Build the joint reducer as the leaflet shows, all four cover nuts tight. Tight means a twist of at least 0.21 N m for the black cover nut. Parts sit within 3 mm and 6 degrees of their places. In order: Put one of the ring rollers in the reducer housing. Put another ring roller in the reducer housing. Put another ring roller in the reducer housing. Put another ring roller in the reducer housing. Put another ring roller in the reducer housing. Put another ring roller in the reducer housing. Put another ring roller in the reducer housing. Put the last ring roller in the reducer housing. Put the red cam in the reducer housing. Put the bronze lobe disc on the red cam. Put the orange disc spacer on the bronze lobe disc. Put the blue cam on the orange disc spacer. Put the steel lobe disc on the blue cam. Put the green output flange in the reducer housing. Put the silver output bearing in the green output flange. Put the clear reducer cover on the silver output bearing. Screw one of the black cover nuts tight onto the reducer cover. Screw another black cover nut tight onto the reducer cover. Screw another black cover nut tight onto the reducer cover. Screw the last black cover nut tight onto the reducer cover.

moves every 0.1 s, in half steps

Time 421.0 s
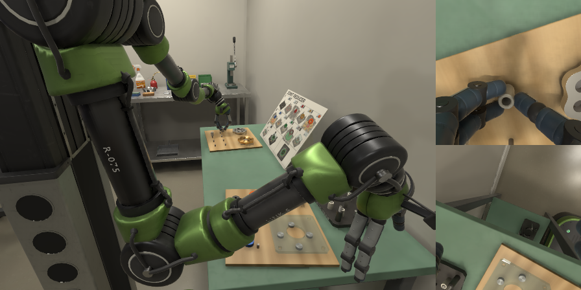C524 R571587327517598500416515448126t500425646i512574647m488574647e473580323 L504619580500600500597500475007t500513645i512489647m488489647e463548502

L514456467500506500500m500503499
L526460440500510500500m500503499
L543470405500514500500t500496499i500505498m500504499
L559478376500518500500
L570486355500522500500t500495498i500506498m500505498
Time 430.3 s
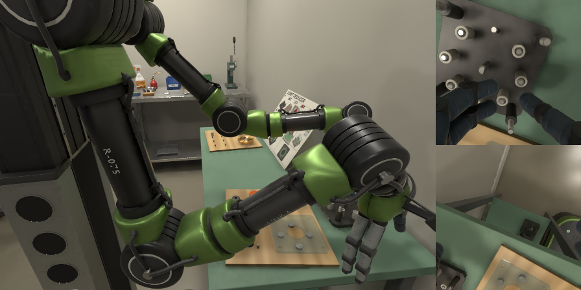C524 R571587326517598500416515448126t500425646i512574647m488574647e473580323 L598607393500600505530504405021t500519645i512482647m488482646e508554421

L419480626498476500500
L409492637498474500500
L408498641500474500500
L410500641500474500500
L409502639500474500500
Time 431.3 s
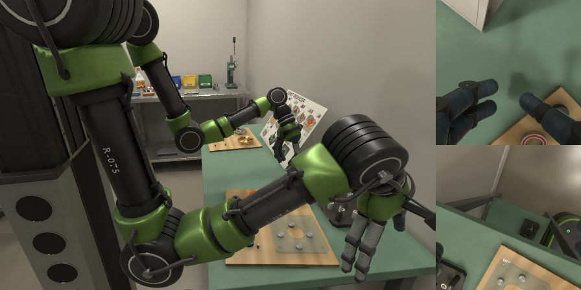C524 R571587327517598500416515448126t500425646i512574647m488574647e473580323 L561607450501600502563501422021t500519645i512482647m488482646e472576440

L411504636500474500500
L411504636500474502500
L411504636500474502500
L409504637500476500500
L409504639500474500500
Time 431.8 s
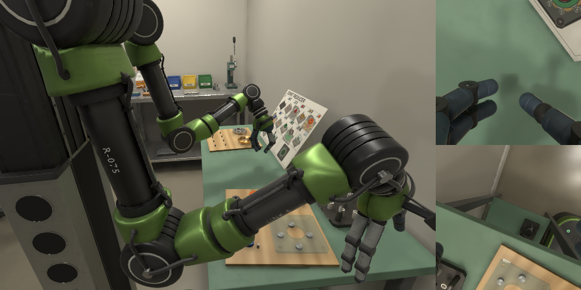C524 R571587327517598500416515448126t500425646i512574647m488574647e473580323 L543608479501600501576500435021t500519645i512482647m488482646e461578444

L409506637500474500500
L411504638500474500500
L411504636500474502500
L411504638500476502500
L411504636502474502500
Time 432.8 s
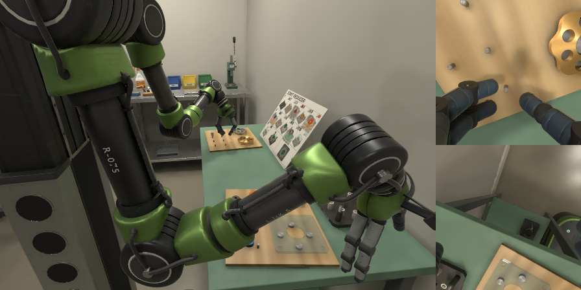C524 R571587327517598500416515448126t500425646i512574647m488574647e473580323 L506610537501600500594499467021t500519645i512482647m488482646e457575464

L411502636500474502500
L411502636502474502500
L416502624502476502500
L431500599502482500500
L453498567502486500500
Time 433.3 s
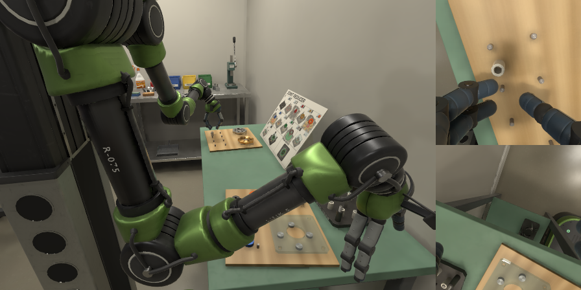C524 R571587327517598500416515448126t500425646i512574647m488574647e473580323 L490611563501600499599499483021t500519645i512482647m488482646e454567482

L474498536
hold
hold
L498496498500500500500
hold
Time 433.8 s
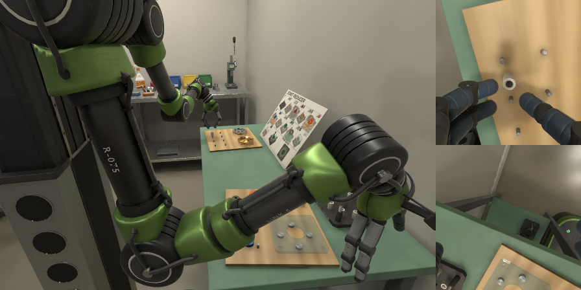C524 R571587327517598500416515448126t500425646i512574647m488574647e473580323 L488611567500600500599499485021t500519645i512482647m488482646e454565485

L498498498
L502502500
L504506500
L506518500
L502528498
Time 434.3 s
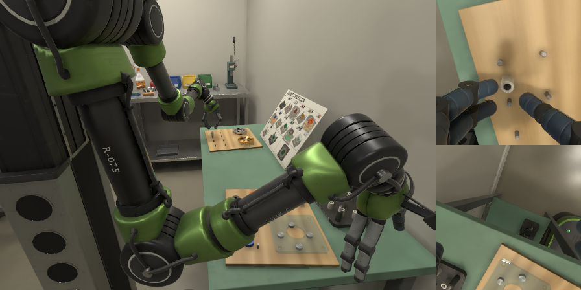C524 R571587327517598500416515448126t500425646i512574647m488574647e473580323 L489613567500600499599499485021t500519645i512482647m488482646e454564485

L500538498
L498540498
L498532498
L498520498502500500500
L498510498
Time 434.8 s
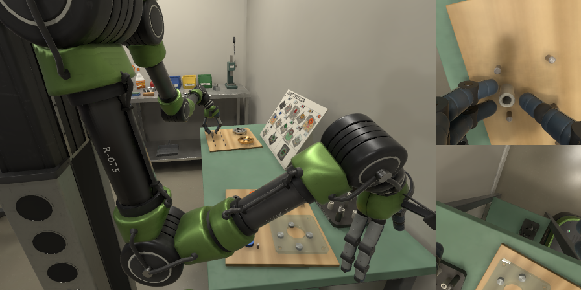C524 R571587327517598500416515448126t500425646i512574647m488574647e473580323 L489620567500600500599500485021t500519645i512482647m488482646e454565485

hold
hold
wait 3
L500496496
L500496494
hold
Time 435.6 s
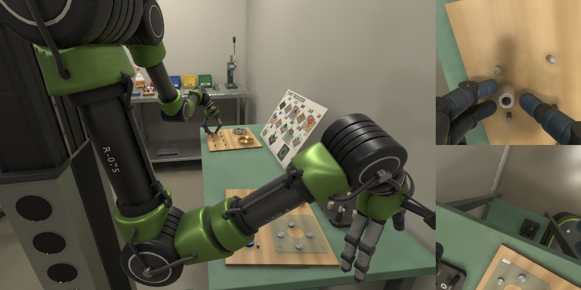C524 R571587327517598500416515448126t500425646i512574647m488574647e473580323 L489621567500600500599500485021t500519645i512482647m488482646e454565485

hold
L500498496
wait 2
Lt500497500i500504500m500503500
Lt500496500i500506500m500505500
Lt500496500
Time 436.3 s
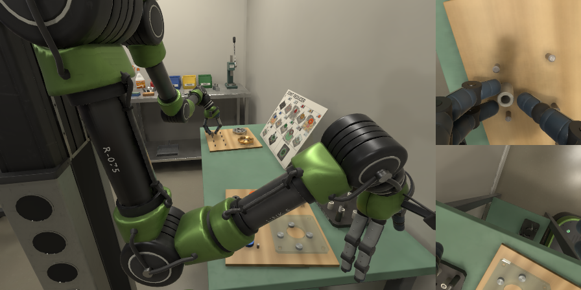C524 R571587327517598500416515448126t500425646i512574647m488574647e473580323 L489621566500600500599500485014t500517645i512485647m488485647e454565484

Lt500495500i500506500m500505500
Lt500496500i500506499m500505500
Lt500498500i500506499m500505500
Lt500501500i500501499m500505500
L498494498m500505500
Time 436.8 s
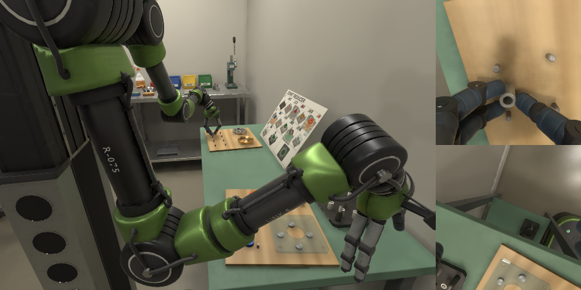C524 R571587327517598500416515448126t500425646i512574647m488574647e473580323 L489620566500600500599500485008t500515646i512489647m488491647e454565484

L498488498t500498499i500502499m500500499
L502474494t500494498i500505499m500501499
L507462487t500493498m500501499
L522462466m500503499
L538468443500502502500i500505498
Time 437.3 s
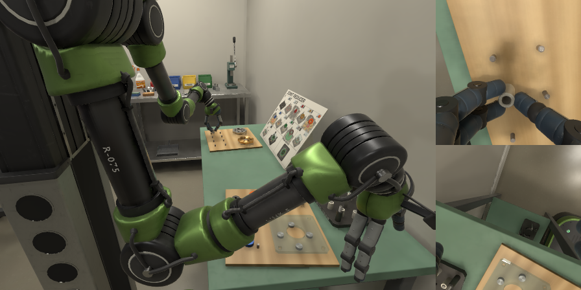C524 R571587327517598500416515448126t500425646i512574647m488574647e473580323 L491615563500600500599500485006t500513645i512489647m488491647e454566483

L562478413500504502500i500506498
L579482392m500504498
L592486375500506500500i500506497
L595486369t500495498i500507497
L595488367498506500500t500494498m500504499
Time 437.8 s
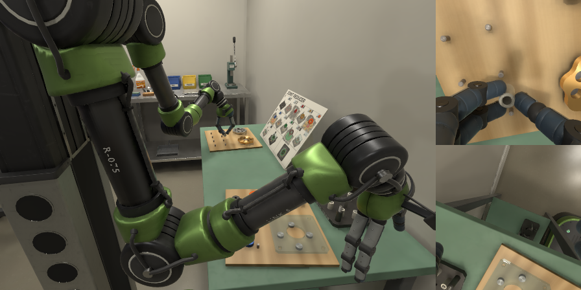C524 R571587327517598500416515448126t500425646i512574647m488574647e473580323 L509612540499600501598501482006t500513645i512489647m488491646e458573467

L595488369
L595488369500504500500
L595488369500504500500
L595490367500506500500
L595490369
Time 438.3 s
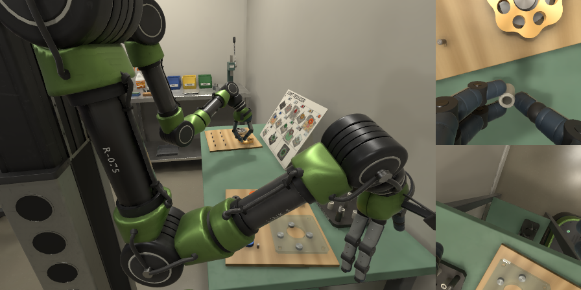C524 R571587327517598500416515448126t500425646i512574647m488574647e473580323 L529610513498600501598502479006t500513645i512489647m488492646e459577453

L595488369498506500500
L595488369
L595488369500506500500
L595488369
L595488369500506500500
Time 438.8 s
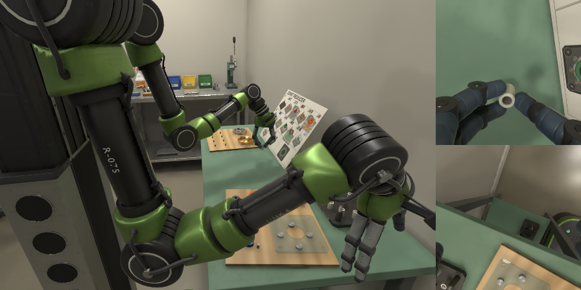C524 R571587327517598500416515448126t500425646i512574647m488574647e473580323 L550608486497600501597503475006t500513645i512489647m488492646e463578446

L595488369
L595490369498506500500
L595488369
L595488369500504500500
L595488369500504500500
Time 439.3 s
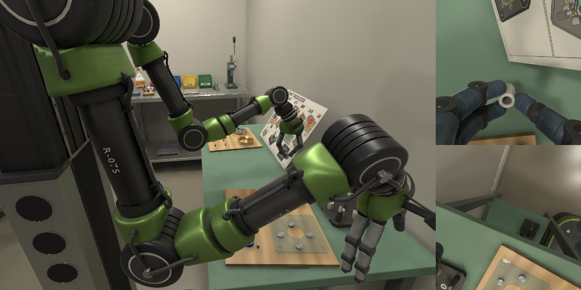C524 R571587327517598500416515448126t500425646i512574647m488574647e473580323 L570606458496600501596504472006t500513645i512489647m488492646e474575442

L595488369500506500500
L595488369
L595488369500506498500
L595488369
L595490369500506498500
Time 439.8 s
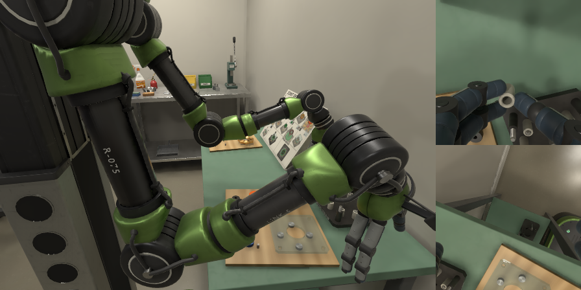C524 R571587327517598500416515448126t500425646i512574647m488574647e473580323 L591604431496600502595505469006t500513645i512489647m488492646e490568435

L595492369498504500500
L593494373498504500500
L590496379498504500500
L573508399500504498500
L557520422500504498500
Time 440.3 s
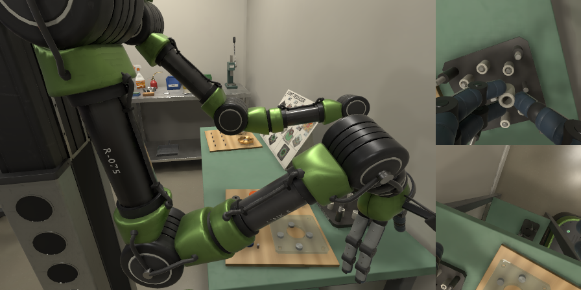C524 R571587327517598500416515448126t500425646i512574647m488574647e473580323 L610604405495600502594506466006t500513645i512489647m488492646e509554424

L533534454
L514538477
L502532494
L498520500
hold
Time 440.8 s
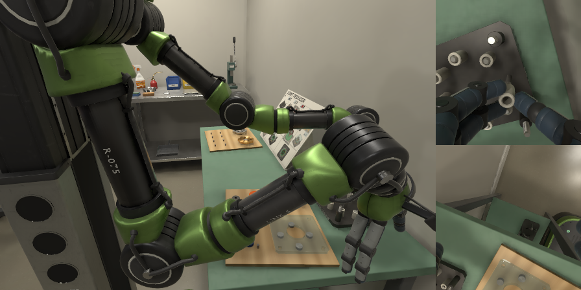C524 R571587327517598500416515448126t500425646i512574647m488574647e473580323 L613610401495600502593505465006t500513645i512489647m488492646e514548421

hold
hold
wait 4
L496498504
hold
L496498504
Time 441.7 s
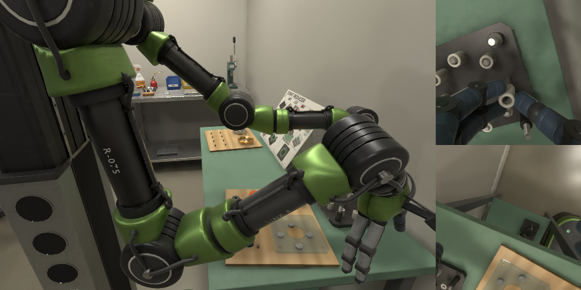C524 R571587327517598500416515448126t500425646i512574647m488574647e473580323 L613611401495600502593505465006t500513645i512489647m488492646e513549421

hold
hold
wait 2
L498500500504500498500
L498502500
L498504500504500498500
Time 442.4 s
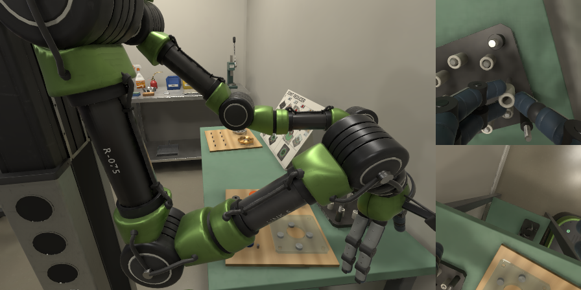C524 R571587327517598500416515448126t500425646i512574647m488574647e473580323 L613611401496600503594505465006t500513645i512489647m488492646e513549421

L498506500
L498508500
L498510500
L496510502
L496510502
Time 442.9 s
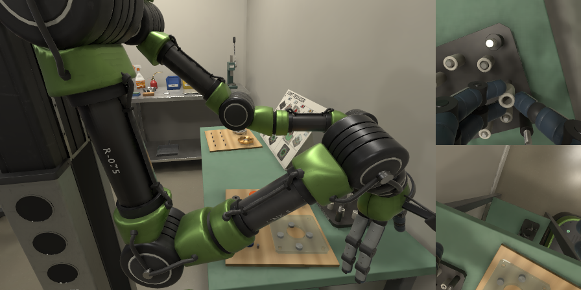C524 R571587327517598500416515448126t500425646i512574647m488574647e473580323 L613613401496600504594505465006t500513645i512489647m488492646e513549421

L496512502
L498512502
L498512502
L498510502
L496512500
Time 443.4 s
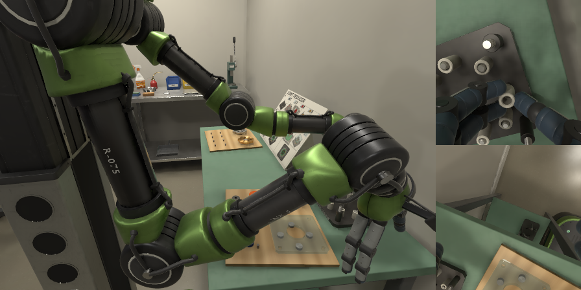C524 R571587327517598500416515448126t500425646i512574647m488574647e473580323 L613616401496600504594505465006t500513645i512489647m488492646e514548421

L496512500
L496512502
L498512502
L498512502
L498510502
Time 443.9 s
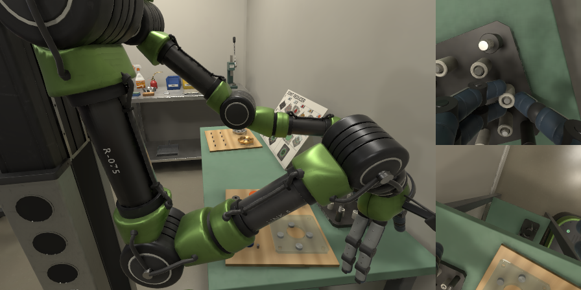C524 R571587327517598500416515448126t500425646i512574647m488574647e473580323 L613619401496600504594505465006t500513645i512489647m488492646e514548420

hold
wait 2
Lt500495498i500506498m500503499
L496498502t500498499i500502499m500501499
Lt500501500i500499500m500499500
Lt500502500i500498500m500498500
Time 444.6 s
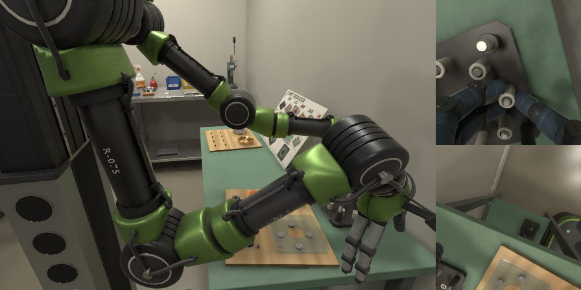C524 R571587327517598500416515448126t500425646i512574647m488574647e473580323 L613620401497600504594505465008t500515645i512488647m488491646e514548420

Lt500503500i500497500m500497500
Lt500504500i500496500m500496500
Lt500506500i500494500m500491500
Lt500503500m500493500
Lt500501500
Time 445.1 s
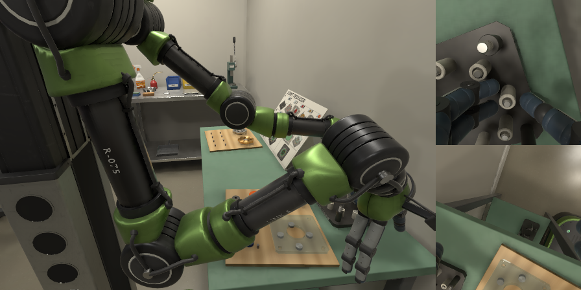C524 R571587327517598500416515448126t500425646i512574647m488574647e473580323 L613620401496600504594505465021t500520645i512482647m488483646e514548421

hold
L498496500
hold
L498492500
L496486500
L496478500
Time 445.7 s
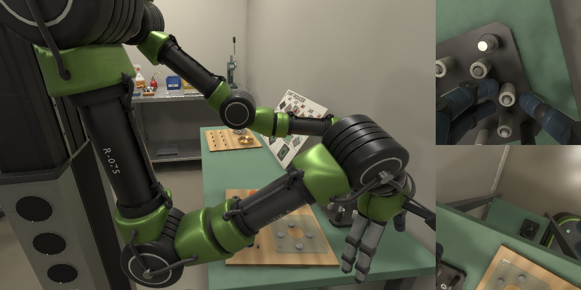C524 R571587327517598500416515448126t500425646i512574647m488574647e473580323 L613618401496600504594505465021t500520645i512482647m488482646e514548420

L496472502
L496468502
L496474502
hold
hold
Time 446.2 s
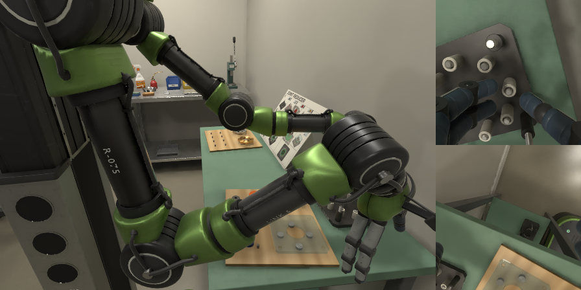C524 R571587327517598500416515448126t500425646i512574647m488574647e473580323 L613614401497600504594505465021t500520645i512482647m488482646e513549421

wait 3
Lt500502501i500498500m500498501
Lt500514504i500486503m500486504
Lt500532505i500467504m500471504
Lt500544501i500457501m500455501
Lt500540496i500459496m500458496
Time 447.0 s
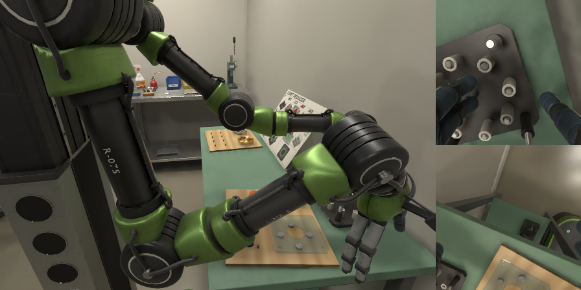C524 R571587327517598500416515448126t500425646i512574647m488574647e473580323 L613614401496600504594505465078t500549651i512453651m488454651e513549421

Lt500526494i500473495m500472495
Lt500513496
hold
hold
L498482500t500491500i500508500m500508500
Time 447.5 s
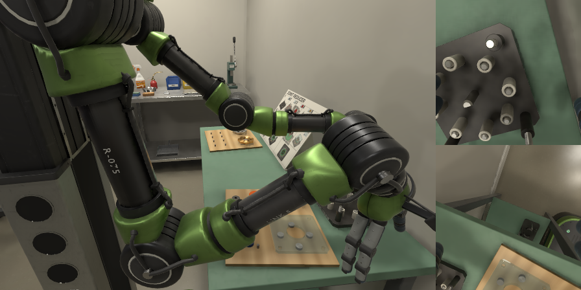C524 R571587327517598500416515448126t500425646i512574647m488574647e473580323 L613614401496600504594505465126t500575645i512426647m488427647e513549421

L496466500500506500500t500487500i500512500m500512500
L484456501498534500500t500488500i500511500m500511500
L468458502498566502500t500489500i500511500m500511500
L456470503496592502500t500488500i500511500m500511500
L452480503496604502500t500488500i500511500m500511500
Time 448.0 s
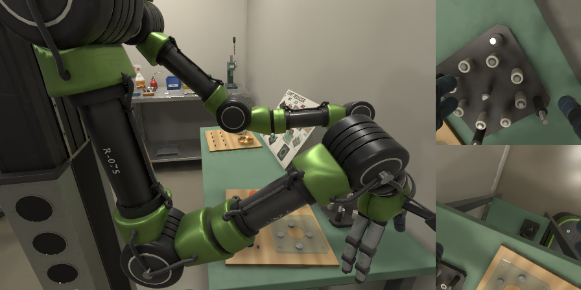C524 R571587327517598500416515448126t500425646i512574647m488574647e473580323 L609607401497600504579505439096t500557646i512444647m488444647e511552423

L452488501494608502500t500489500i500511500m500511500
L452494499494610504500t500488495i500511497m500511496
L452498501494610504500t500488491i500511493m500511492
L450498501496610500500t500487485i500512487m500513486
L450496501497606486500t500489488i500512486m500512487
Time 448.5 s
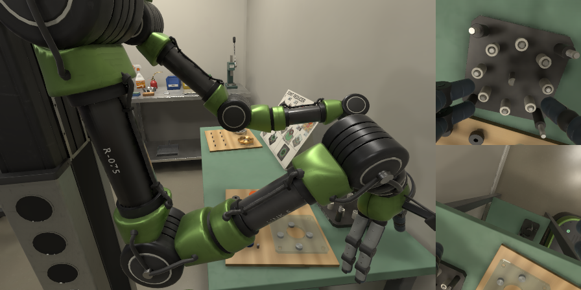C524 R571587327517598500416515448126t500425646i512574647m488574647e473580323 L599606401499600504512504401057t500537637i512462640m488463639e512551426

L450494501496600470500t500489493i500511491m500511492
L452484501499590450500t500501500i500499500m500498500
L454470503501580434500t500495498i500503498m500503498
L456458503507574425500t500496499i500505499m500504499
L456454503513572423500t500496498i500499499m500504498
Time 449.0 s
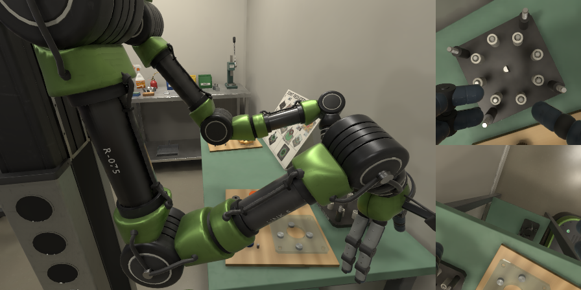C524 R571587327517598500416515448126t500425646i512574647m488574647e473580323 L591601402535593495452514413039t500528630i512472631m488472631e495565428

L454456501525574428500t500494498i500500499m500505499
L452462501535574433500t500499500i500502499m500501500
L452470501548576443500t500498499i500505498m500502499
L450478501557576450500t500501501i500501500m500500501
L450486501565576459500t500501501i500502501
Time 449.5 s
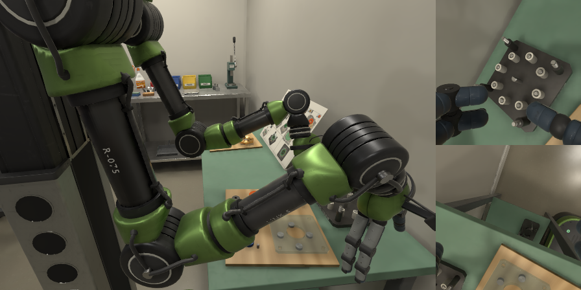C524 R571587327517598500416515448126t500425646i512574647m488574647e473580323 L583594402570570486432560458032t500524629i512474630m488476630e476575429

L450492499572574467500i500501501
L450496499576572475500
L450498499579572478500
L450498501579572482500
L450500501581572486500
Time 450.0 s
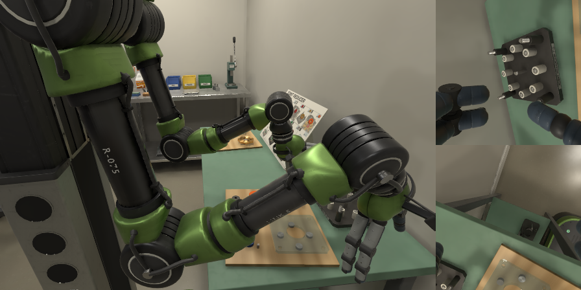C524 R571587327517598500416515448126t500425646i512574647m488574647e473580323 L572593402575564482443576532033t500525630i512475631m488475631e464578427

L452504501580572492500
L452512501580574498500
L454520501579574509500
L456526501575576519500
L460532501570576529500
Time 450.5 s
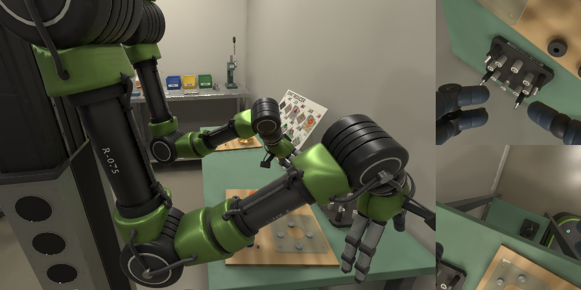C524 R571587327517598500416515448126t500425646i512574647m488574647e473580323 L563596402564574483478539589033t500525630i512475631m488475631e457580427

L462540501565576540500
L466544500558576550500
L468548500552574559500
L470550500544576563500
L468550500536580562500
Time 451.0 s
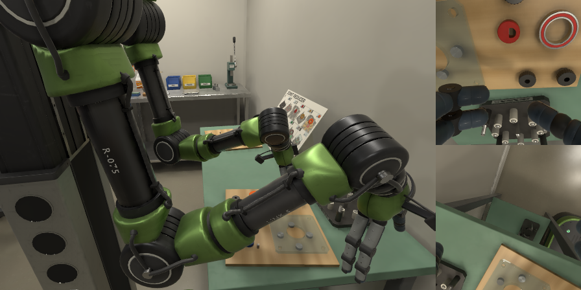C524 R571587327517598500416515448126t500425646i512574647m488574647e473580323 L555606402525596493526500596033t500525630i512475631m488475631e462578424

L464544501527588548500
L460536501518594531500
L462530503509584515500
L468524502502564506500
L480516503500538502500
